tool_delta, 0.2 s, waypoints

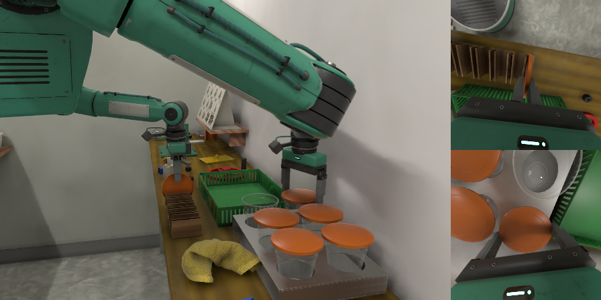R 203 339 898, 1 100 2, -62 -1 78, 102. L -152 356 1099, 1 100 0, -23 0 97, 9. Base. Camera 452, 0 23 97, 100 0 0

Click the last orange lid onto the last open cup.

R500499499500501500490 L498501501500500500499 B500500500
